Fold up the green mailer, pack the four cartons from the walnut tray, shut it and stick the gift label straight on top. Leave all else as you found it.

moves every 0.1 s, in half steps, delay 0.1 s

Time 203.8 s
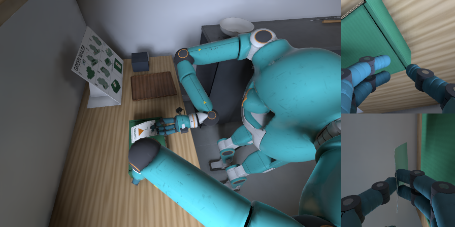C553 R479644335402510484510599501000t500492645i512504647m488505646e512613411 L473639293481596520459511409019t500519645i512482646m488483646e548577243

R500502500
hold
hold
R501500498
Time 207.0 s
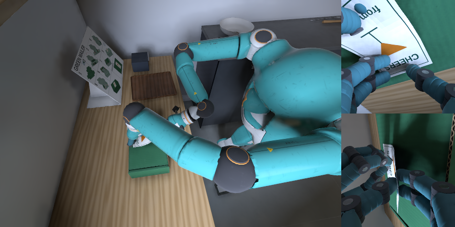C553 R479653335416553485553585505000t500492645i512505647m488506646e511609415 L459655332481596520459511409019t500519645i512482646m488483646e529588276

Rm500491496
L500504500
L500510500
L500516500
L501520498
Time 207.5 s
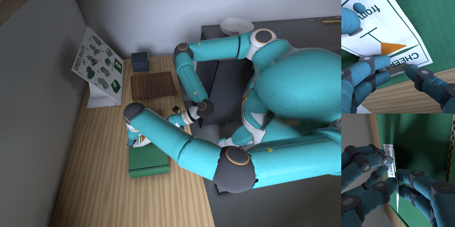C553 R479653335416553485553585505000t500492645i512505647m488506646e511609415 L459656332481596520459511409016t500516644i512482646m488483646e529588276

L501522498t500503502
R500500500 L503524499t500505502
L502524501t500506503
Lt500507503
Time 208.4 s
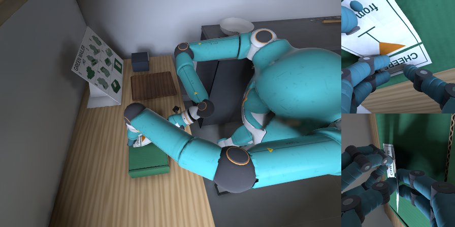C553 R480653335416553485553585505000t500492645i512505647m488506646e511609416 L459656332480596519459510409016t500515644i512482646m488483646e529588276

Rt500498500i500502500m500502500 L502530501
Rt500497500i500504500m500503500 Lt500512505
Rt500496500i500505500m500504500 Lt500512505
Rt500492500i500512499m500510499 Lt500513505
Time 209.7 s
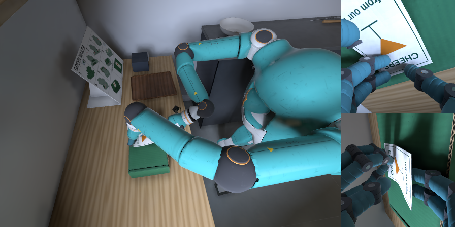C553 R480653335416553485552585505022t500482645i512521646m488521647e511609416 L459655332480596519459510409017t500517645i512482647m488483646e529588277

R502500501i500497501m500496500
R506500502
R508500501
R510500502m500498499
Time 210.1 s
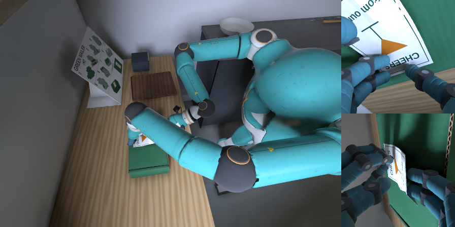C553 R480652335416553486552585505019t500482645i512518647m488518648e511609415 L459655332480596519459510409018t500517645i512482647m488483646e529588277

R513500500i500499500
R492502499500500500500
Rm500501500 L500532496
hold
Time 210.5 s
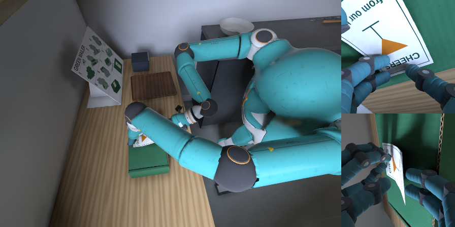C553 R481652335416552486552585505017t500482645i512517647m488516646e511609415 L459655332480596519459510409018t500518645i512482647m488483646e529588277

hold
hold
hold
R500502500 Lt500516504
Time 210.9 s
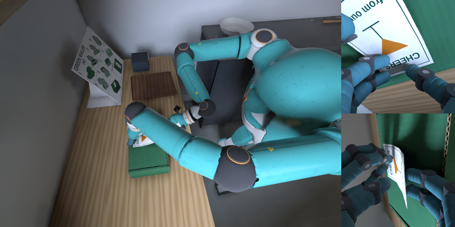C553 R481652335416552486552585505018t500482645i512517647m488517647e511609415 L459655332480596519459510409018t500518645i512482647m488483646e529588277

R506500500
R512500502 Lt500515504
R520500503
R532500506
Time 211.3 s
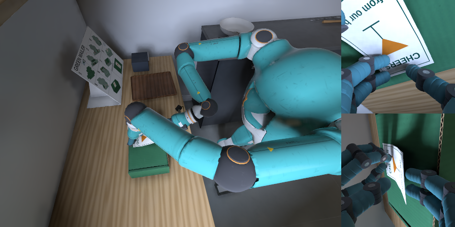C553 R485652336416552486552585505018t500482645i512517647m488517647e511609415 L459655332480596519459510409019t500518645i512482647m488483646e529588277

R544502508501496498500
R548514514503476499500
R546530519504456501500 Lt500514505
R535546521504448501500
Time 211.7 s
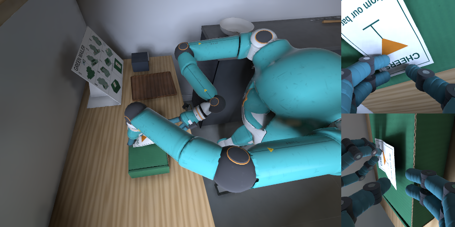C553 R494655338419553473550585515018t500482645i512517647m488517647e512610422 L459655332480596519459510409019t500518644i512482647m488483646e529588277

R522554517503452499500
R505552508501470498500
R493542502
R484528498
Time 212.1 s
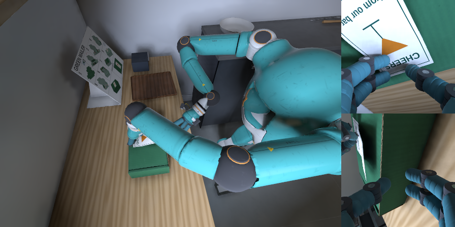C553 R497665340428553455545585527018t500482645i512517647m488517647e515612434 L459655332480596519459510409018t500518645i512482647m488483646e529588277

R480514497
R484506498
hold
Rt500499500 Lt500514504
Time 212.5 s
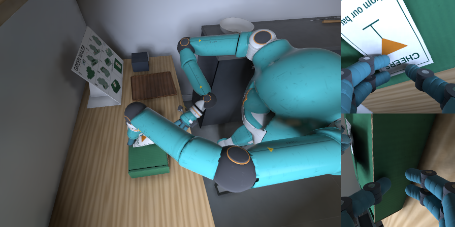C553 R495666340428553455546585527017t500482645i512517647m488517647e515612434 L459655332480596519459510409018t500518645i512482647m488483646e529588277

R494502498
L503532497
L516530497
Rt500498501 L530530500t500513504
L540530500
L545530500t500508503
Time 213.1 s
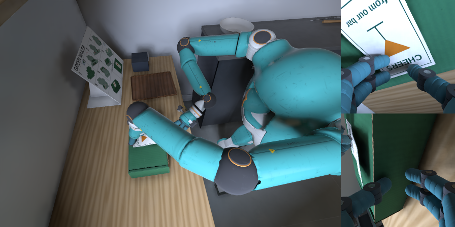C553 R495666340428553455546585527017t500483645i512517647m488517647e515612434 L462655333479596519459509409024t500524646i512482647m488483646e530587273

Rt500497502 L544530502t500506502
L544530502t500503502
Rt500496502 L545530504t500501501
L546528502t500497500i500501500
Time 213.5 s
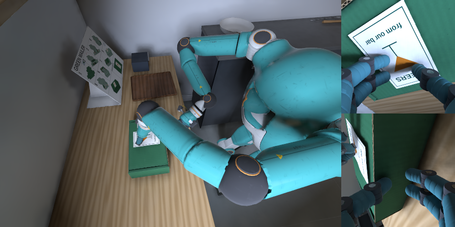C553 R495666340428553455545585527016t500484645i512517647m488517647e515612434 L468655334478596519458508409029t500528648i512482647m488483646e532585269

Rt500494502 L552530502t500487496i500505498m500504499
L548530503t500482495i500508498m500507498
Rt500493502 L528528504t500482494i500510497m500509497
L512522502i500506498
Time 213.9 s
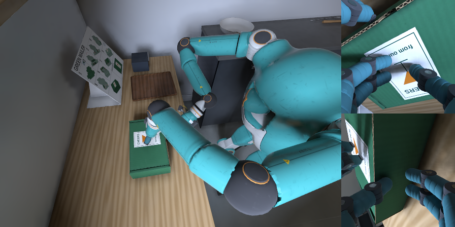C553 R495666340428553455545585527016t500484645i512517647m488517647e515612434 L476656334479596519459508409014t500518644i512487645m488487645e533584266

Rt500493502 Lt500502502i500494502m500494502
Rt500492502 Lt500504503
R493500502 L511516506t500506503i500490502m500490502
R496492516t500491503 L509502503t500505502m500494501
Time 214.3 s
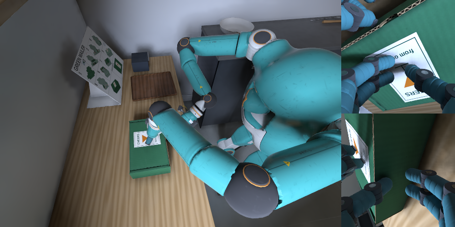C553 R495666340428553455546585527016t500484645i512517647m488517647e515612434 L476656335479596519459509409017t500519645i512484646m488484646e533584266

R500478530 L506484500t500505501
R497466542503502499500t500492502 L503468497
R496458545503504497500t500496501 L501458492t500500499
R486448550505508493500t500503499 L506462472t500498499e515474478
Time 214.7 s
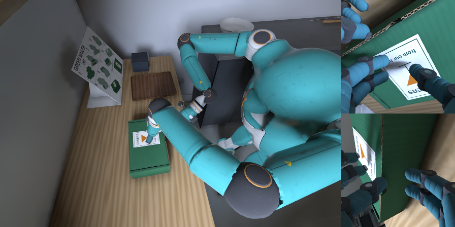C553 R495661347428554457546584528025t500475647i512517647m488517647e517605442 L478651334481596520459510409026t500524646i512480646m488480647e534581264

R473440556507512488500t500506498 L511466453
R458424561507514486500t500506498 L517466425
R454424562509514486500t500504499 L524470400t500499500
R470448540505510491500 L529468376e567482407
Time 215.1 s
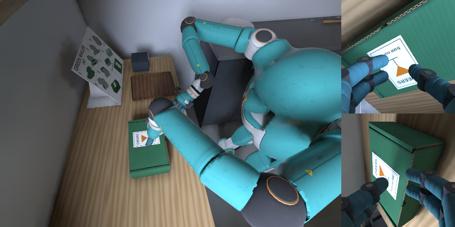C553 R487644361429563467557578527019t500481646i512517647m488517647e522588453 L481642319481596520459511409024t500522645i512480646m488480647e541576252

R491482514 L533470359e577484407
L537474339e596490401
L539478339e599498413
R501502498 L526486396e563498451
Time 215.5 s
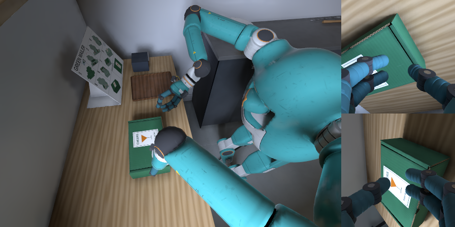C553 R486642363430564469558577526018t500482646i512517647m488517647e524586454 L489636286481596520459511409024t500521645i512480646m488480647e561574231

L509496465
L498502499
hold
hold
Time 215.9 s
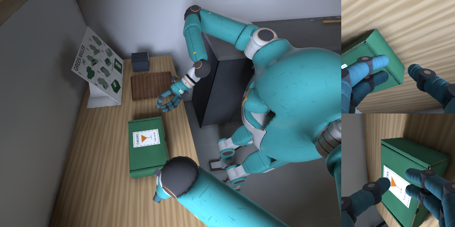C553 R486642363430564469558577526018t500482646i512517647m488517647e523585454 L490635281482596520459511409024t500521645i512480646m488480647e564574230

hold
R451500458505508487500
R404502419510516474500
R393500404510518467500
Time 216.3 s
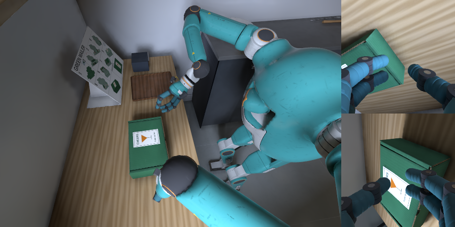C553 R479642358433569473564572526018t500482646i512517647m488517647e518584442 L490635282481596520459511409024t500521645i512480646m488480647e564574230

R406500414510518467500
R420506423509518471500
R432520432508516478500
R449540449506512483500
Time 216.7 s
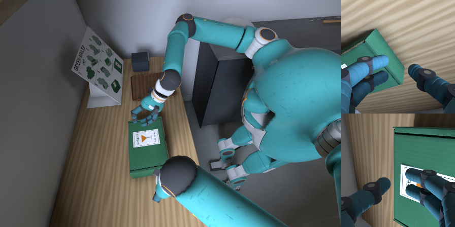C553 R460644340448584487582554520018t500482646i512517647m488517647e511585416 L490635281481596520459511409024t500521645i512480646m488480647e564574230

R466554466505508487500e495528432
R482550485
R493534495
R499516502
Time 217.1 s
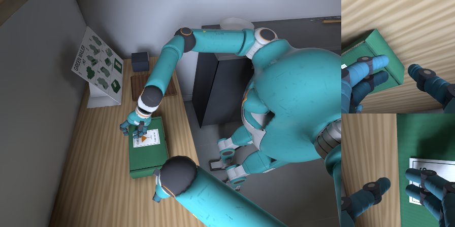C553 R454653334454588492587547518018t500482646i512517647m488517647e510590406 L490635281481596520459511409024t500521645i512480646m488480647e564574230

hold
hold
R500502500
hold
R500506500
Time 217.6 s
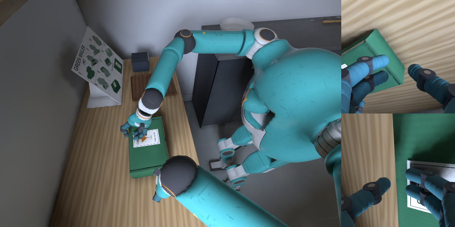C553 R454655334454588491586547518018t500482646i512517647m488517647e510590407 L490635281481596520459511409024t500521645i512480646m488480647e564574230

R500512500
R500516500
R500518500
R498518499i500502501m500502501
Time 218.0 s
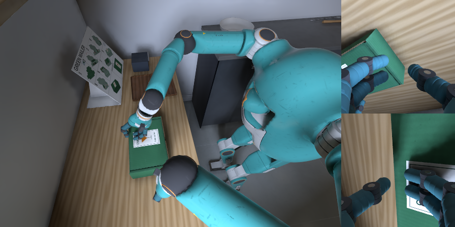C553 R454656334453588491586547518016t500482646i512515646m488515646e510591407 L490635282481596520459511409024t500521645i512480646m488480647e564574230

R497520501i500504501m500504501
R497522501i500505502m500505502
R497522501i500506503m500506503
R496524500i500508503m500508503
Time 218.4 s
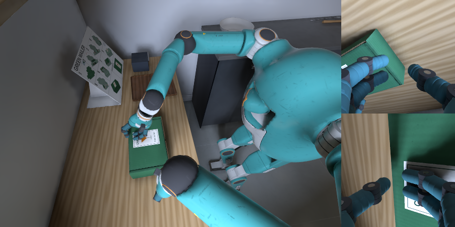C553 R454656334453588491586547518013t500482646i512512644m488512644e510592407 L491635282481596520459511409024t500521645i512480646m488480647e564574230

Ri500509504m500509504
Ri500510504m500510504
Ri500511504m500511504
Ri500513505m500512505
Ri500514505m500513505
R496522500t500496500i500519505m500519505 Lt500504500i500496500m500496500
R498508499t500488500i500529503m500529503 L501498498t500513500i500487500m500487500
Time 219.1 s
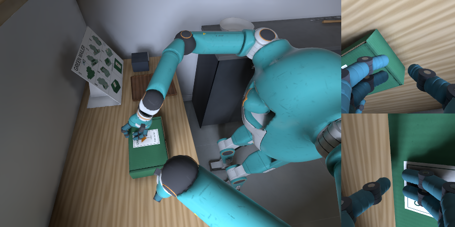C553 R454656334453588491586547518015t500482646i512513645m488513645e510592407 L491635282481596520459511409024t500521645i512480646m488480647e564574230

R498492499t500483500i500535502m500535502 L507496498t500515500i500485500m500485500
R502480501i500537500m500537500 L511492498
R506474502500500500500i500531499m500531499 L513492499
R508472507498496506500i500521498m500521498 L511494498
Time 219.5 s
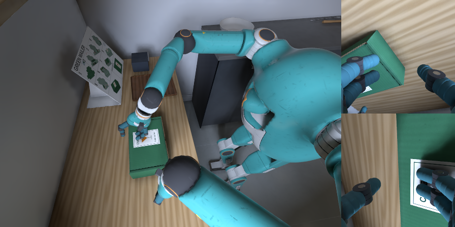C553 R454651334454588491586547518065t500465646i512547647m488547647e510589407 L493634281481596520459511409053t500536645i512466646m488466647e566573228

R512470513495490513500i500502499m500502499 L511494498
R526470527494486517500i500485501m500485501 L511494500
R540474541493486519500i500481501m500481501 L513496500
R554476554493486519500i500485501m500485501 L513496499
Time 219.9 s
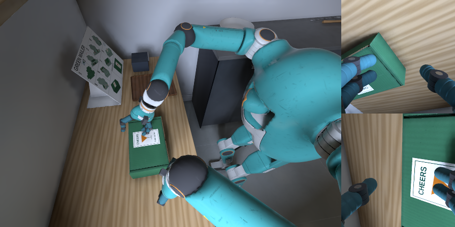C553 R459645339445582483578558523061t500464646i512543647m488543647e511585420 L495633281481596520459511409054t500536645i512465646m488465647e568573227

R566478563494486517500i500492500 L511496498
R575478573494486517500m500496500 L511494498
R584480583494486517500e544482610 L511496498
R596484591494486517500i500499500 L508498501
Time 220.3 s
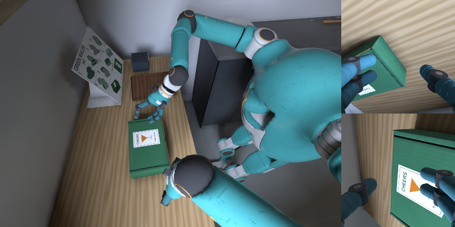C553 R474639354436572473567569527054t500464646i512535647m488535647e518582443 L498632280481596520459511409054t500536645i512465646m488465647e570572226

R594488591496486516500
R562492557 L500498500
R521498518499496502500
R501502498
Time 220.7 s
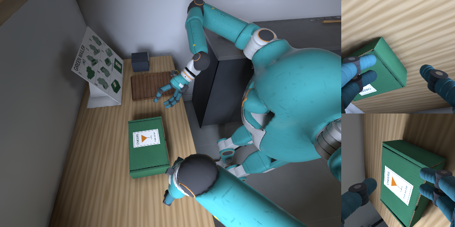C553 R487637367433567467560575530054t500464646i512535647m488535647e528581459 L498631281481596520459511409054t500536645i512465646m488465647e570572226

hold
hold
hold
hold
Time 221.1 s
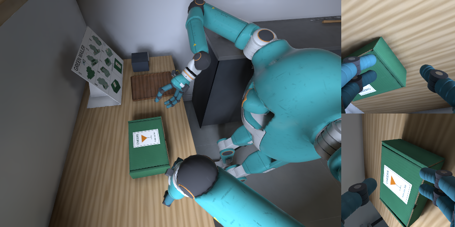C553 R487637367433567467560574530054t500464646i512535647m488535647e528581459 L498631280481596520459511409054t500536645i512465646m488465647e570572226

hold
hold
hold
hold
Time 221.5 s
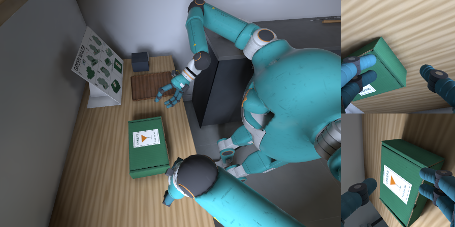C553 R487637367433567467560574530053t500464646i512535647m488535647e528581459 L498631280481596520459511409054t500536645i512465646m488465647e570572226

hold
hold
hold
hold
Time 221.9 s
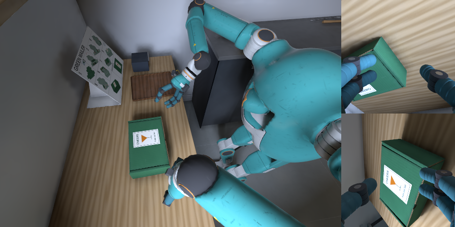C553 R487637367433567467560574530053t500464646i512535647m488535647e528581459 L498632280481596520459511409054t500536645i512465646m488465647e570572226

done
